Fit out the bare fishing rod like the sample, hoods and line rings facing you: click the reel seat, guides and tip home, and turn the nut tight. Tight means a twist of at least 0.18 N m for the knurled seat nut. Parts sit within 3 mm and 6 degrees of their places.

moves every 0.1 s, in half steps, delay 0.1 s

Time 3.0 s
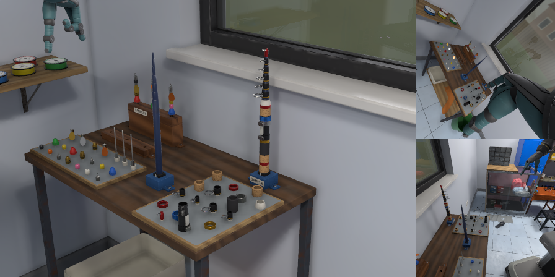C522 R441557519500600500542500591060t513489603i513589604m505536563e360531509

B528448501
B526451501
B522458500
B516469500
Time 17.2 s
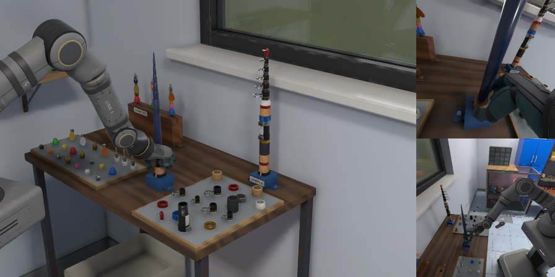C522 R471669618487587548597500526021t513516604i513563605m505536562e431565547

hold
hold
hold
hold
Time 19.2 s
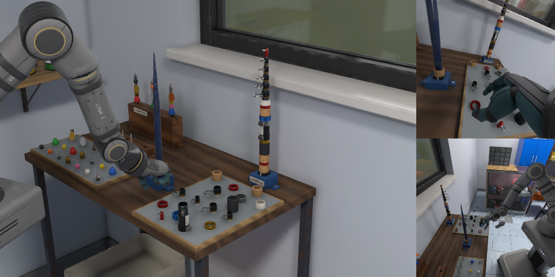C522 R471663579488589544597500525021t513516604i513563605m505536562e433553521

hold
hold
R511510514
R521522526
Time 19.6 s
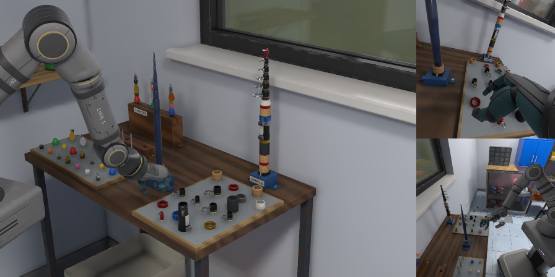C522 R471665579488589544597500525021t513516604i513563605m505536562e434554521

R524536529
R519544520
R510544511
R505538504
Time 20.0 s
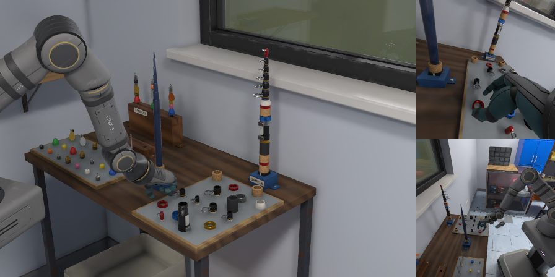C522 R475670583488589544597500525021t513516604i513563605m505536562e437560524

R501530503
R500520500
R500512500
R500504500
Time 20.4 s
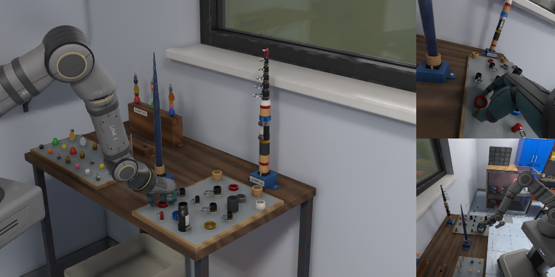C522 R475676583488589544597500525021t513516604i513563605m505536562e440565525

R500504500
Rt500502500i500498500
Rt500504500i500496500
hold
Rt499505500i499495500
Rt499505500i500495500
Ri500494500
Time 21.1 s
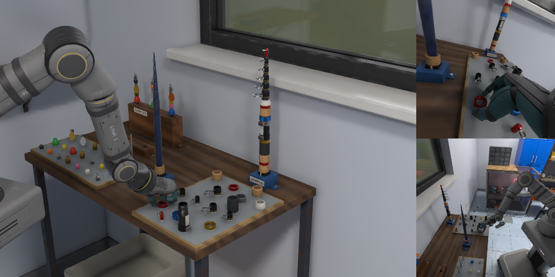C522 R475676583489589544597500525018t514518604i513562606m505536562e440565525

Rt499504500i500493500
Rt499505500i500492499
Ri500491499
Rt499500500i500492499
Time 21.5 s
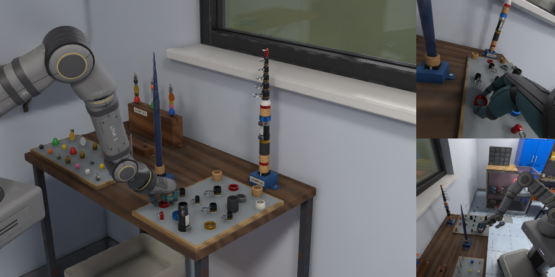C522 R476676583489589544597499525014t513521605i513560606m505536562e440565525

Rt500504499i501492498m500500499
Rt500506498i501491497m500500498
Ri501491498m500500497
Rm500500497
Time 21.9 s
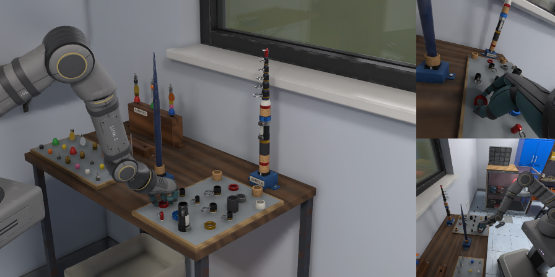C522 R475676583489589544597500525012t513522605i513557606m505536561e440565525

Rm500500497
hold
hold
R497492501m500501498
R498476499
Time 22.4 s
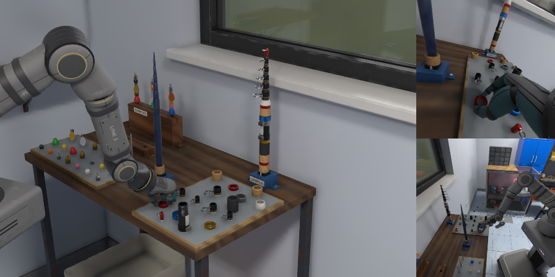C522 R475676583489589544597500525012t513522604i513557606m505536558e440565525

R501448498500502500500
R505424498500506500500t500505499i501494499
R507398499500510500500m500500501
R510382503500512500500i500494499
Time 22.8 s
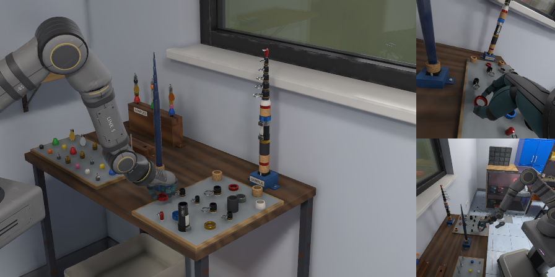C522 R476669583489589544597500524013t513521604i513557606m505537556e437559524

R510372507500512500500t500506499
R507368512500512500500
R506368520500510500500
R503370526500510500500
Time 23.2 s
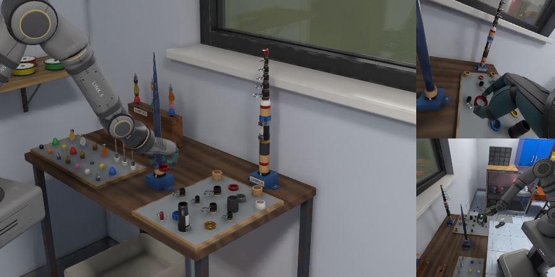C522 R477651583492589545598500518013t513521604i512557606m505537557e423544523

R502372532
R500372538500506500500
R497372543
R495372547
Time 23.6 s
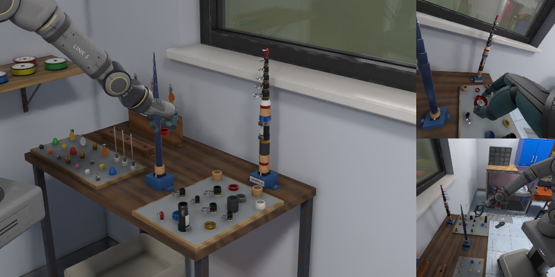C522 R478628588495589545599500512013t513521604i512557606m505537557e406536525

R494376550
R491378556500498500500
R488382561500494500500
R485386568500492500500
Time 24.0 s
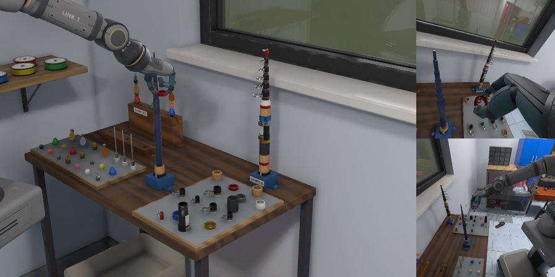C522 R477603597495589545599500511013t513521604i512557606m505537557e396533526

R482396574500488500500
R478408578500486500500
R479434572500484500500
R479462561500484500500
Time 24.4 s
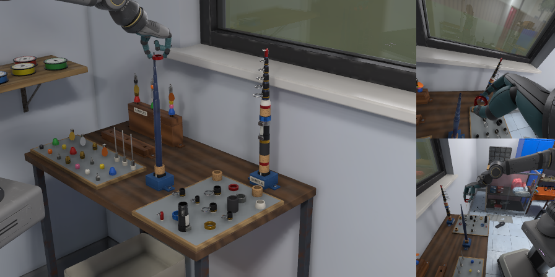C522 R474584610492589545598500517013t513521604i512557606m505537557e396533528

R486494542i501493498
R492514525500494500500
R497518512i501494499
R498512504500498500500t499506499
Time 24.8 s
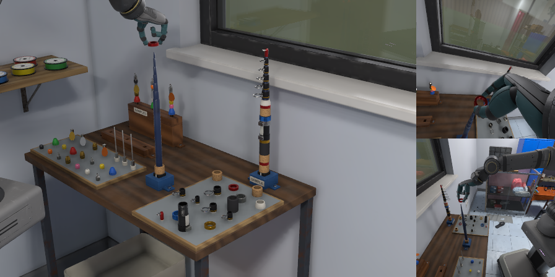C522 R471581618489589544597500524013t513521604i512557606m505537557e397535532

hold
hold
hold
R504510502
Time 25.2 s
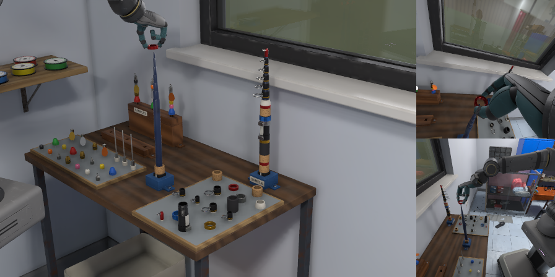C522 R470582619489589544597500525013t512521605i512557606m505537557e398535532

R505524503
R505548503
R502570501
R500596500t502506499
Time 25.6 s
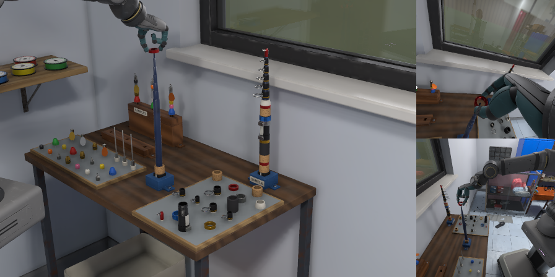C522 R471586619489589544597500525013t512521605i512557606m505537557e398535533

R500614500
R502626501
R502628501
R500630500
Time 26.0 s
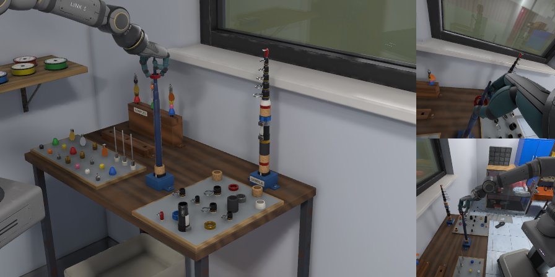C522 R471604619489589544597500525013t513521605i512557606m505537557e401537536

R500630500
R501630498
R500628500
R501628498
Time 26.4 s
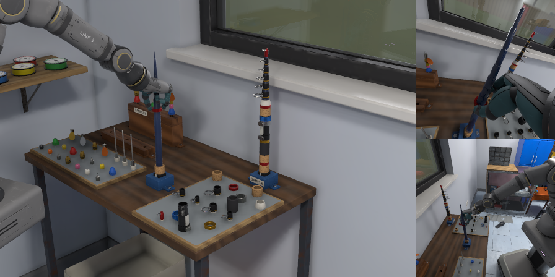C522 R471627619489589544597500525013t513521605i512557606m505537557e407543543

R500626500
R500618500
R500606500
R501586498
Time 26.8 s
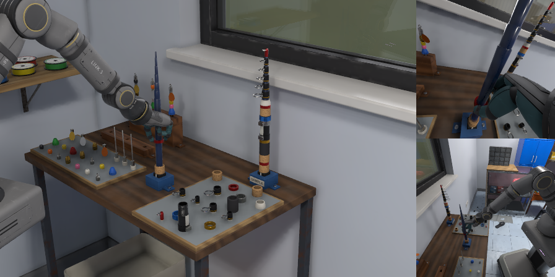C522 R471647619489589544597500525013t513521605i512557606m505537557e415552550

R501564498
R500544500
R500530500t499504499i500495499
R500516500t500501500i500498500
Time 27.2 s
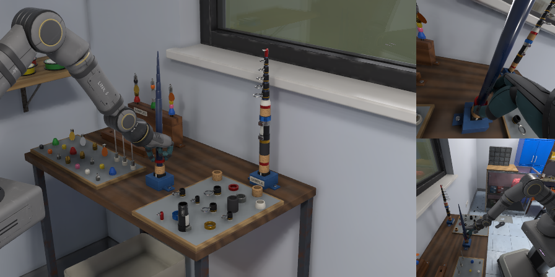C522 R471662619489589544597500525013t513521605i512557606m505537557e419560554

R500508500t500499500i500501500
Ri500502500
Rt500498500i500502500
Rt500498500i500503500
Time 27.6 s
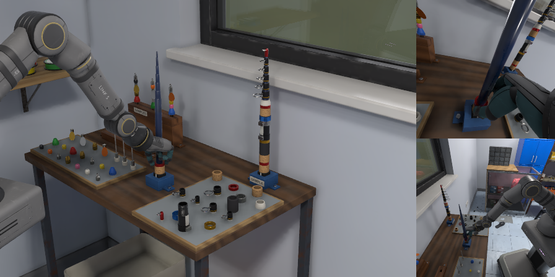C522 R471665619489589544597500525015t513520605i512558606m505537557e420561555

Rt500495500i500506500m500500501
Rt500495500m500500502
Ri500503499m500499504
Rt500499500i500500499
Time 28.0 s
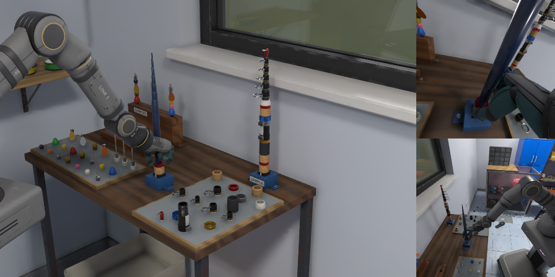C522 R471665619489589544597500525022t513516605i512564606m505537558e420561555

Rt500501500m500500503
hold
hold
hold
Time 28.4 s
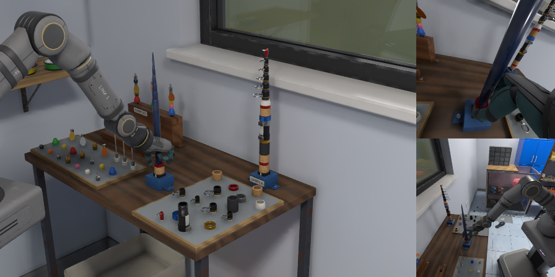C522 R471665619489589544597500525022t513515605i512564605m505537562e420561555

hold
hold
hold
hold
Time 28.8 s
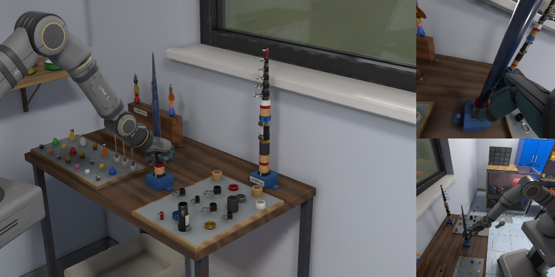C522 R471665619489589544597500525022t513515605i512564605m505537562e420561555

hold
R506496483
R515494465
R535488455502498501500
R556484458
R585476468504502502500
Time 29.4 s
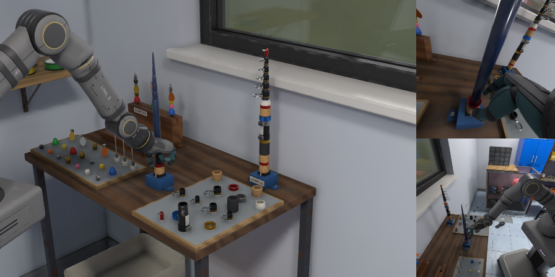C522 R473664614489589544597500525022t513515605i512564605m505537562e422560551

R606470478505510503500
R618468495506520501500
R616472509506530501500
R593488527504534500500
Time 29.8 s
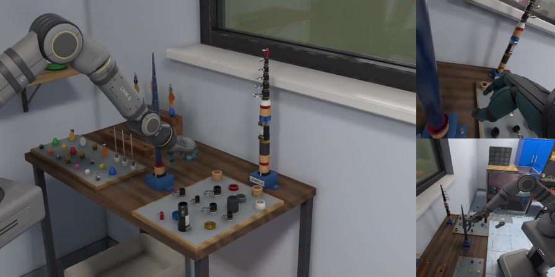C522 R490659610490588547598500521022t513515605i512564605m505537562e431562543

R570506538504532500500
R541524540503524499500
R521534530
R507528517501508498500
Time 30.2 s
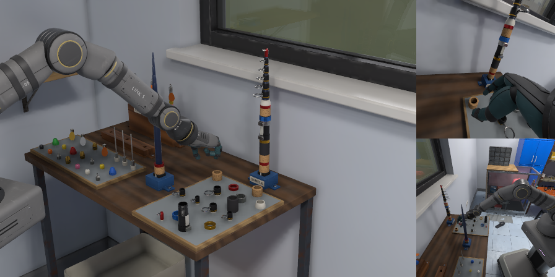C522 R503659614497587550600501504022t513515605i512564605m505537562e429571552

hold
hold
hold
hold
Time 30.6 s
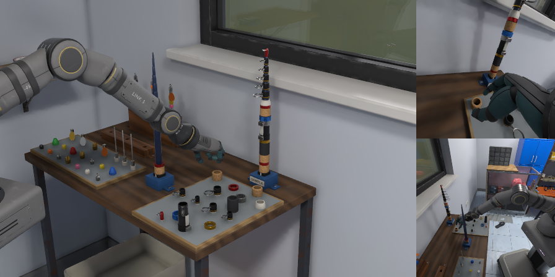C522 R505663617500586550600500499022t513515605i512564605m505537562e428575556

R514510509
R526520515
R530536517
R523542513
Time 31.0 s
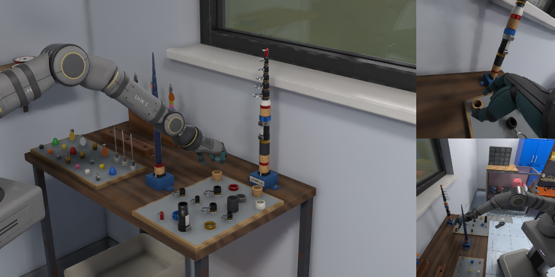C522 R508665619500586550600500499022t513515605i512564605m505537562e429578557

R512544508
R505538504
R502528501
R500520500
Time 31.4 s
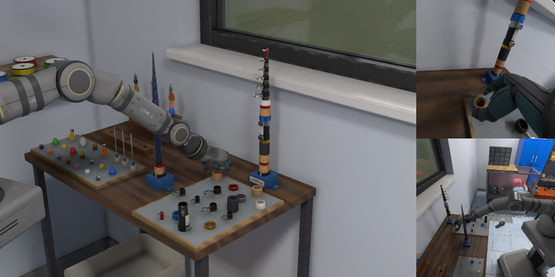C522 R510672620500587550600500499022t513515605i512564605m505537562e431588557

R500512500
hold
R500500500
hold
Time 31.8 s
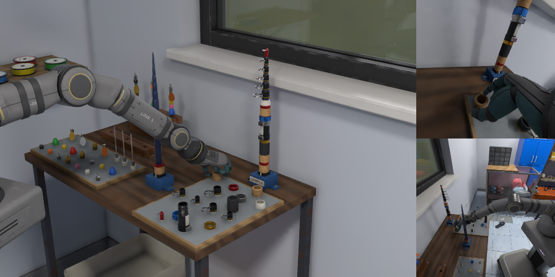C522 R510675620500586550600500499022t513515605i512564605m505537562e431590557

Rt500506500i501495500
hold
Ri500495500
Rt500505500i500496500
Rt500505500i500495500
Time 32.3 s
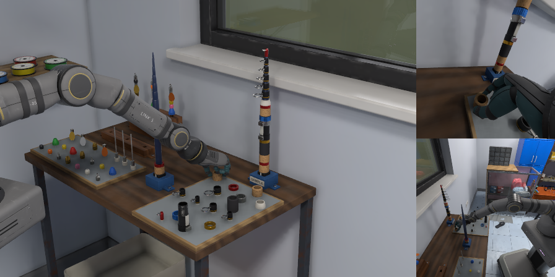C522 R510675620500586550600500499015t513520605i513559605m505537562e431590557

Rt500503499i500497499
Rt500508498i501492498m500500499
Rt501513496i502488496m500500497
Rt501513496i502487497
Rt501514496i501487497m500500497
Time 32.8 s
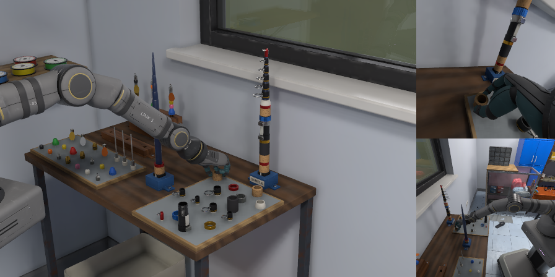C522 R510675620500586550600500499012t513522605i513557605m506537561e431590557

Rm500500497
hold
Ri502486496m500500497
hold
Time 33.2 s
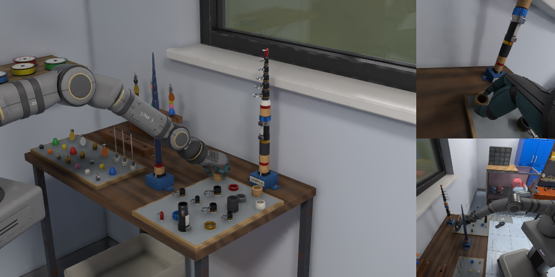C522 R510675620500586550600500499011t513523604i512558605m506537557e431590557

R500492500
R500480500m500500498
R501460498498498499500
R503438495498496499500
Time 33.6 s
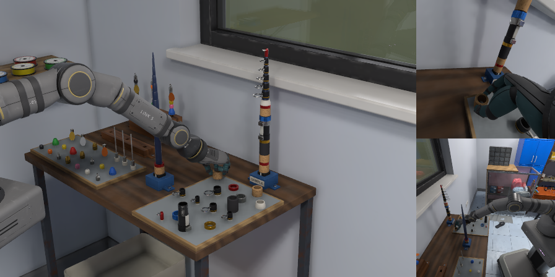C522 R510673620500586550600500499011t513523604i512557605m506537555e431589557

R507412490500494500500
R506390487500494500500
R502376486
R497368488500496500500
